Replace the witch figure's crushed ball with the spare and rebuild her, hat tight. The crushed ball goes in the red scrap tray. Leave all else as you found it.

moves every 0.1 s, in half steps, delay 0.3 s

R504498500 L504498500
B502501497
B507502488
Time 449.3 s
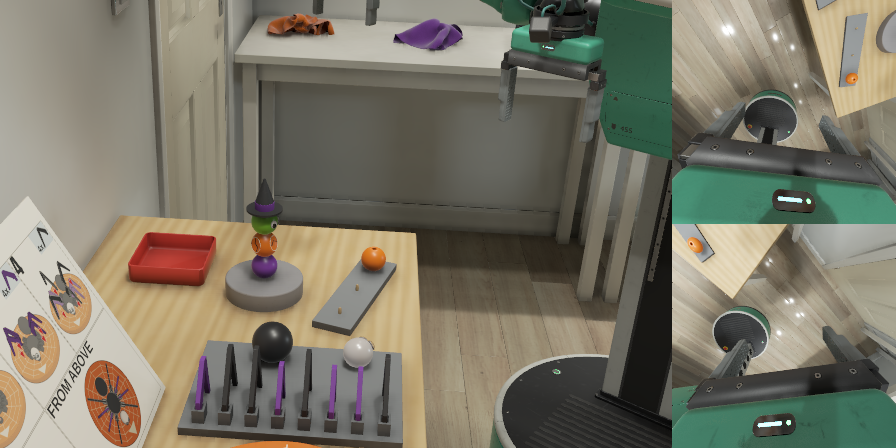C526 R503587646500600501422500562110e537558729 L573597534500600500421500561110e661553507

B515504476
B522507465
B529509454
L501500498 B535510444
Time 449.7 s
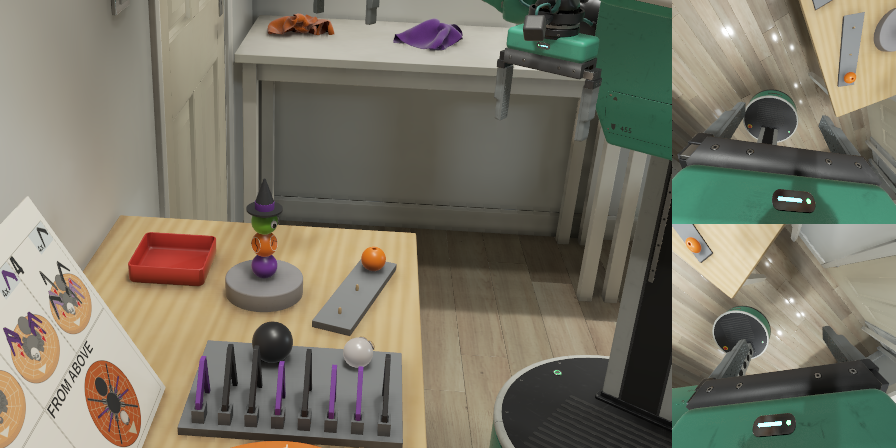C526 R503587648500600501423500564110e537558729 L570597535500600500423500563110e659553506

B540510436
R501498503 B544511429
B547512424
B549513421
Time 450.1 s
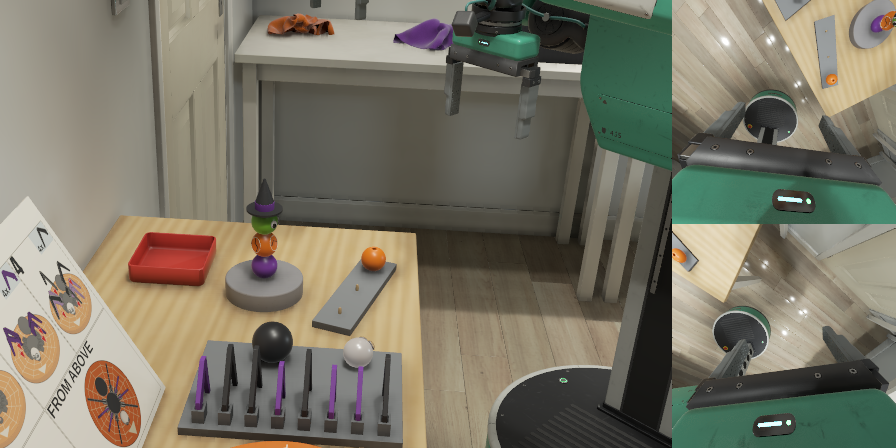C526 R500587659500600501433500574110e545557734 L550597537500600500432500574110e637554498

B550513420
B549512421
B547512424
B544512429
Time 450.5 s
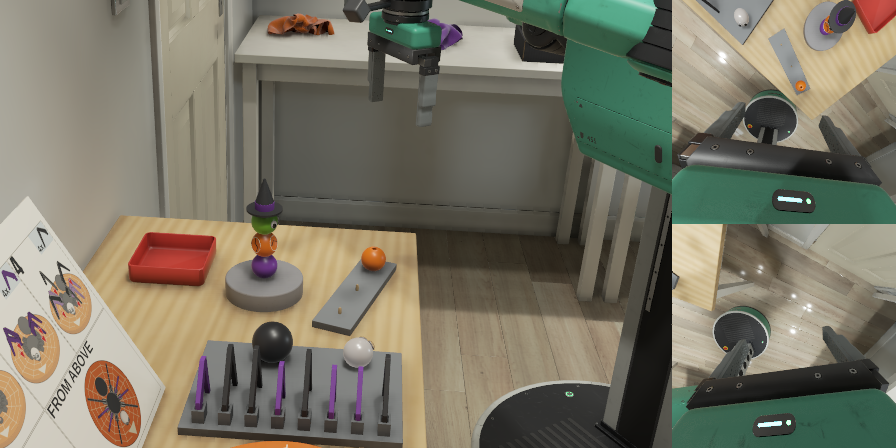C526 R499587676501600501449500586110e559558741 L524597547500600500448500586110e597553491

B540511435
B535509444
B529508453
B522507464
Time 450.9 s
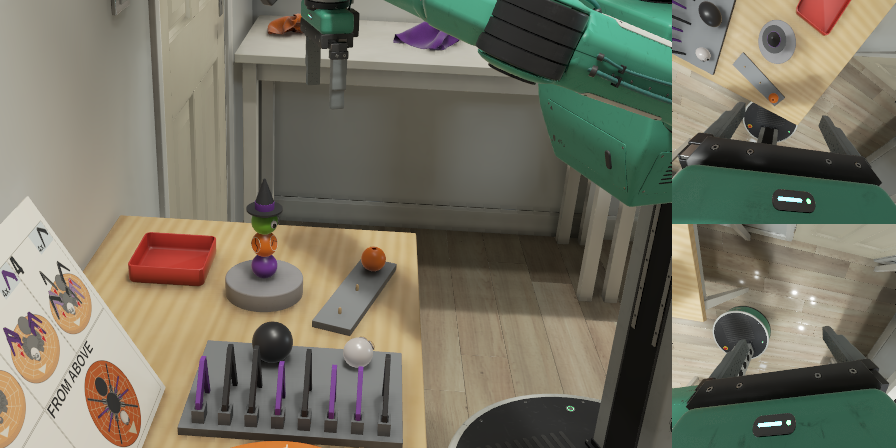C526 R502587697501600500472500596110e575558745 L494597565500600500471500596110e556553492

B515505476
B508502488
hold
hold
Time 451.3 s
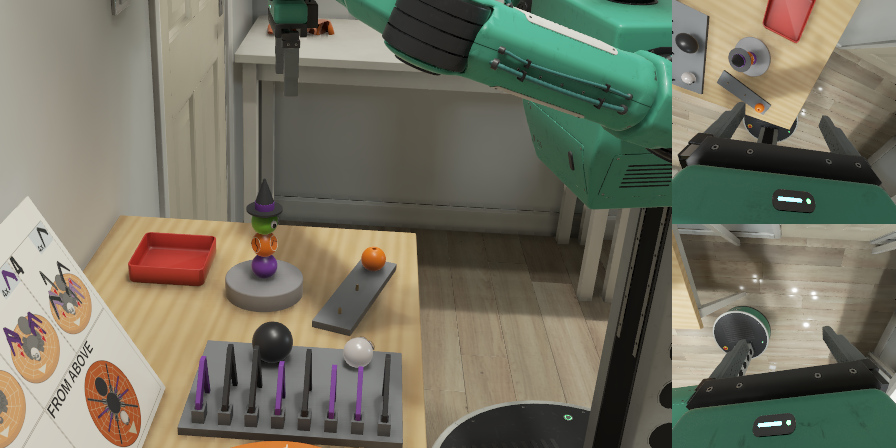C526 R505587706501600500483500599110e586558745 L482597577500600500482501598110e530553498

hold
hold
hold
hold
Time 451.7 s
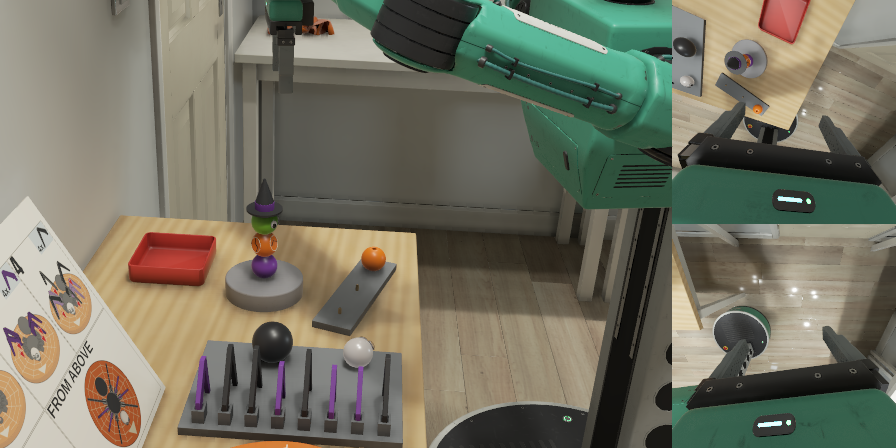C526 R506587708501600500485500599110e587558745 L480597579500600500485500599110e526553499

hold
hold
E512501
E538503
E570505
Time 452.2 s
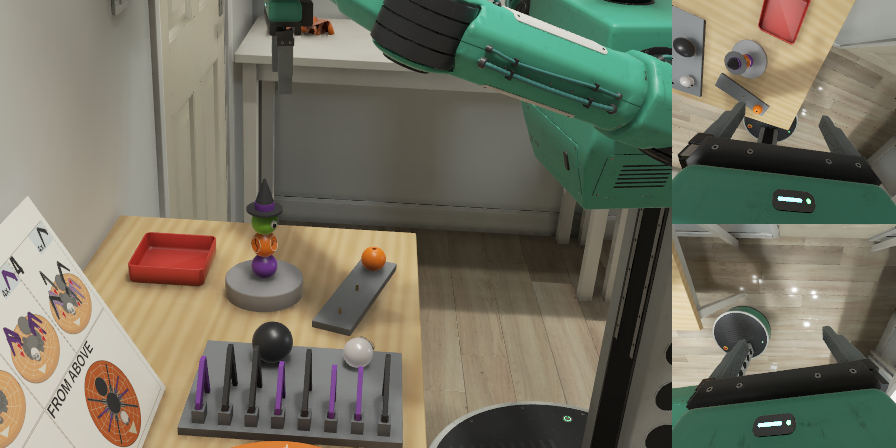C526 R506587708501600500485500599110e587558745 L480597579500600500485500599110e526553499

E592506
E595506
E576505
hold
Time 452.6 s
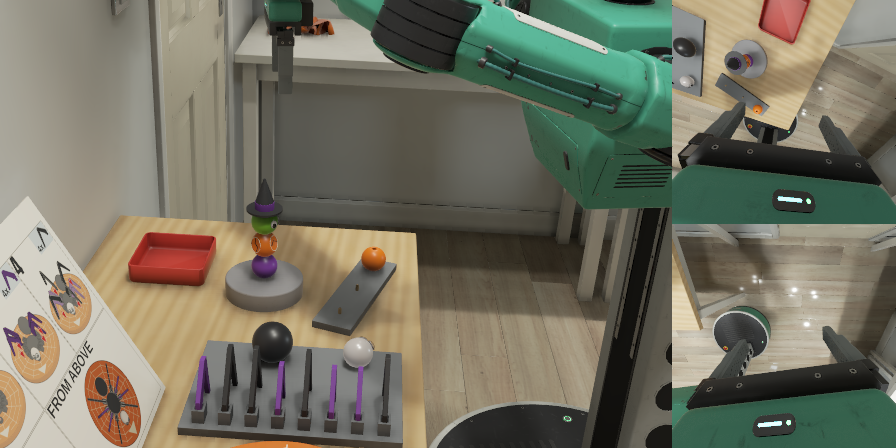C526 R506587708501600500485500599110e587558745 L480597579500600500485500599110e526553499

hold
hold
hold
hold
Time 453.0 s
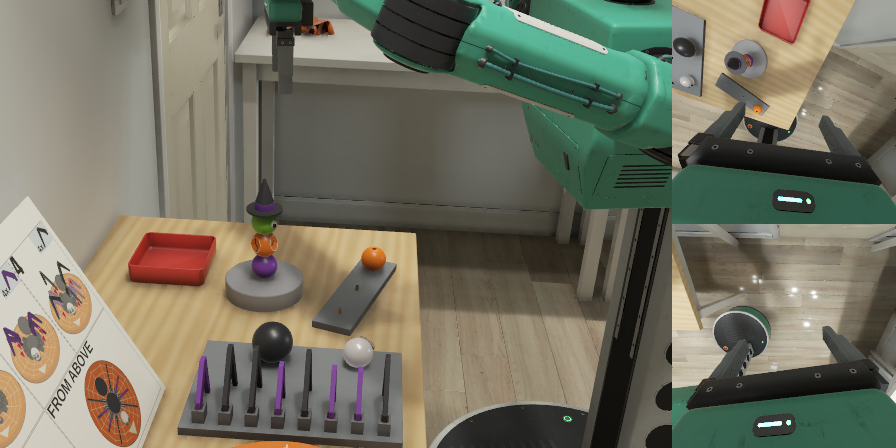C526 R506587708501600500485500599110e587558745 L480597579500600500485500599110e526553499

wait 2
L502498492500512500460
L502500486500528500460
L500500479500550500460
L499500470500568500464
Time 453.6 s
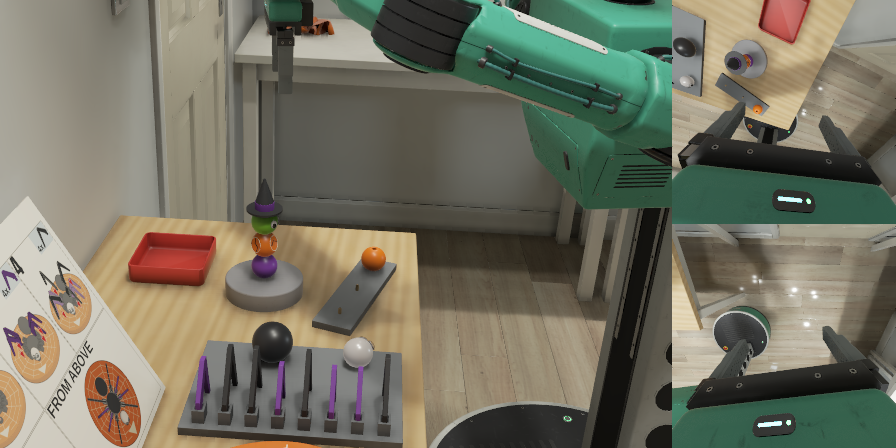C526 R506587708501600500485500599110e587558745 L480597579500600500485500599109e526553499

L498500464502584501500e503516476
L499504460500596500500
L499504460500602500500
L498506460500604500500e504524474
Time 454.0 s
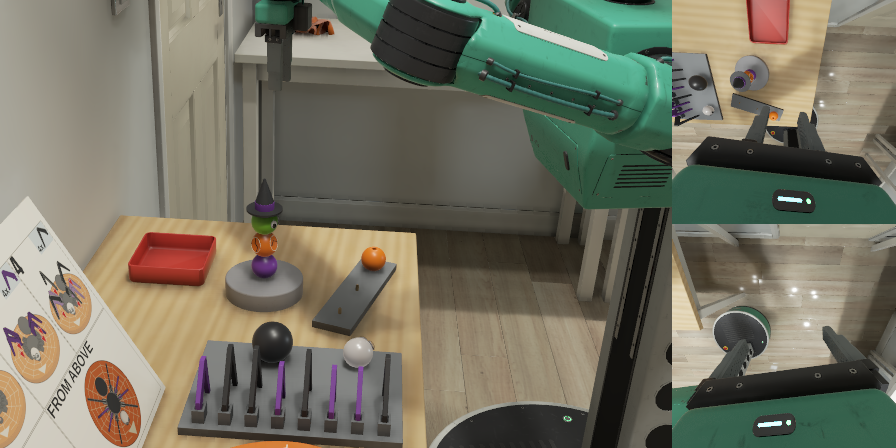C526 R506587708501600500485500599110e587558745 L480597575500600499518500598042e526556496

L498506458500602500500e507522471
L499506460499602502500e506522473
L499510460499602502500e506524475
L498512460500602500500e505524476
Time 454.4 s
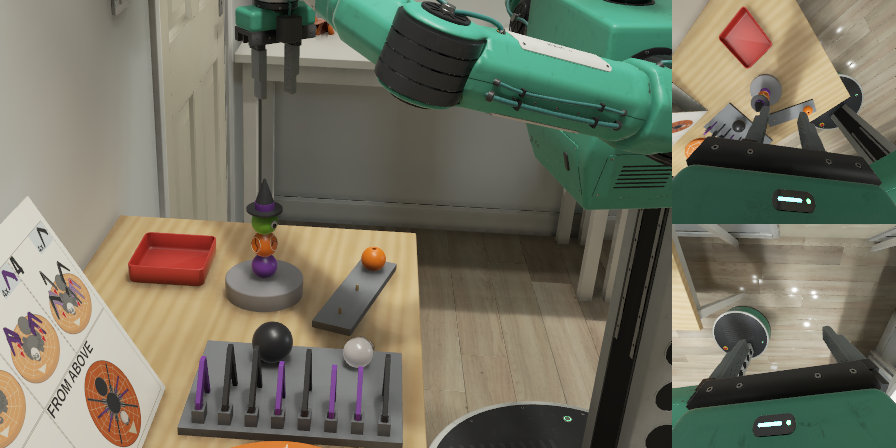C526 R506587708501600500485500599110e587558745 L478599566500600500584500554042e527561489

L498512460500602500500e504524478
L499516462500602500500e504524480
L500518465500602500500e506524479
L500520466500604500500e506524481
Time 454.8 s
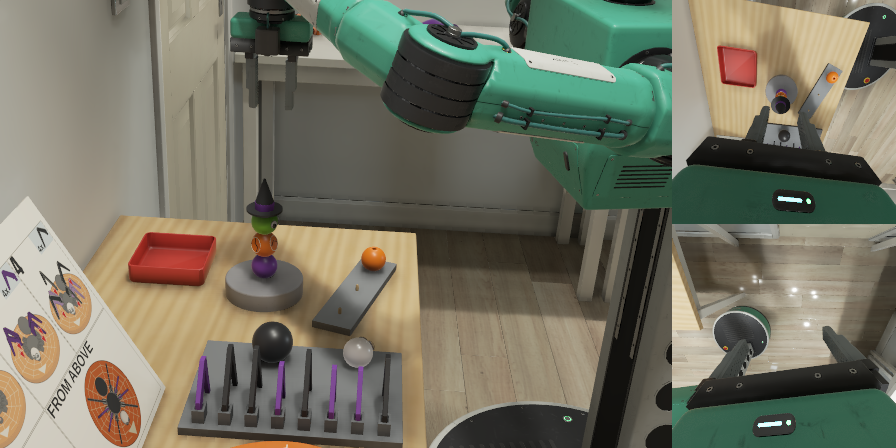C526 R506587708501600500485500599110e587558745 L477601557500600500598500482042e529566483

L499524468499604502500e506526481
L500528473499602502500e505528483
L501532477500602500500e504526487
L499534481500600500500e503526489
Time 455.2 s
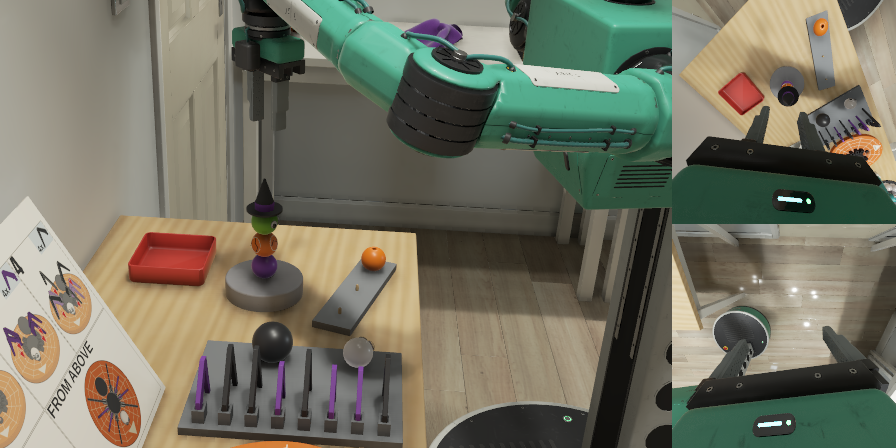C526 R506587708501600500485500599110e587558745 L477605551501600500567500425042e531571478

L500532485500590500500e503526490
L503526490500574500500e502518494
L503518497500554500500
L502510499500534500500
